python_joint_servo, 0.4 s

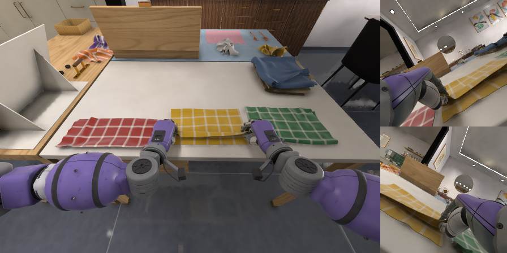R joints 43 64 -49 127 -27 -46 92, 501 -198 831, 58 15 -80, 81 4 59, 0, tips 16 44 122, 21 57 125, 4 55 124, -13 53 122. L joints 78 43 -90 126 -27 -75 97, 501 56 831, 58 -15 -80, -81 4 -59, 0, tips 14 -44 123, 21 -55 125, 4 -56 125, -13 -50 122. Torso joints 376. Base. Head 0 50. Camera 180 0 1251, 64 0 -77, 0 -100 0
right.servo_j([0.744, 1.123, -0.860, 2.222, -0.479, -0.795, 1.613])
right.gripper.move(0.000)
right.move_thumb(0.016, 0.044, 0.122)
right.move_index(0.021, 0.057, 0.125)
right.move_middle(0.004, 0.055, 0.124)
right.move_ring(-0.013, 0.053, 0.122)
left.servo_j([1.358, 0.757, -1.576, 2.192, -0.464, -1.306, 1.697])
left.gripper.move(0.000)
left.move_thumb(0.014, -0.044, 0.123)
left.move_index(0.021, -0.055, 0.125)
left.move_middle(0.004, -0.056, 0.125)
left.move_ring(-0.013, -0.050, 0.122)
torso.move(0.376)
base.move(0.000, 0.000, 0.000)
head.move(-0.002, 0.872)

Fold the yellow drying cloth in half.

right.servo_j([0.713, 1.123, -0.860, 2.237, -0.514, -0.818, 1.622])
right.move_thumb(0.017, 0.056, 0.117)
right.move_index(0.021, 0.048, 0.121)
right.move_middle(0.004, 0.053, 0.122)
left.servo_j([1.338, 0.750, -1.585, 2.202, -0.485, -1.336, 1.684])
left.move_thumb(0.017, -0.059, 0.117)
left.move_index(0.020, -0.045, 0.121)
left.move_middle(0.004, -0.052, 0.123)
head.move(0.000, 0.869)
